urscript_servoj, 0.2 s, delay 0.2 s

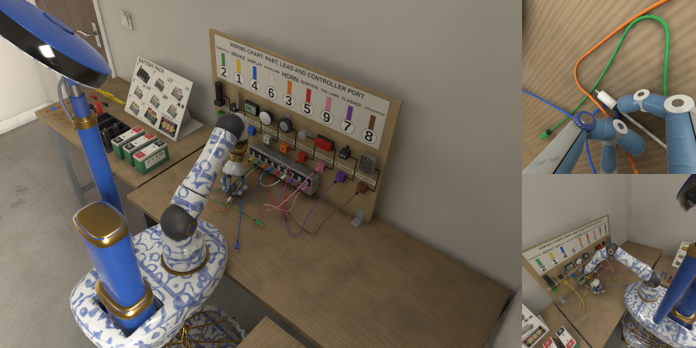R joints -9 53 22 88 -15 70 17, 428 167 25, -45 -16 -88, 83 28 -48, 29, tips 0 28 102, 17 9 132, -17 9 133. Torso joints 524. Base. Camera -415 -755 1236, 56 50 -66, 67 -74 1
servoj([-0.1487, 0.9311, 0.3835, 1.5416, -0.2640, 1.2296, 0.2883])
rq_move(204)
set_thumb([0.000, 0.028, 0.102])
set_index([0.017, 0.009, 0.132])
set_middle([-0.017, 0.009, 0.133])
set_torso([0.524])
set_base([0.000, 0.000, 0.0000])

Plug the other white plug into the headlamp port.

servoj([-0.1583, 0.9666, 0.3747, 1.5302, -0.2691, 1.2154, 0.2912])
set_thumb([0.000, 0.028, 0.101])
set_base([0.000, 0.000, -0.0001])
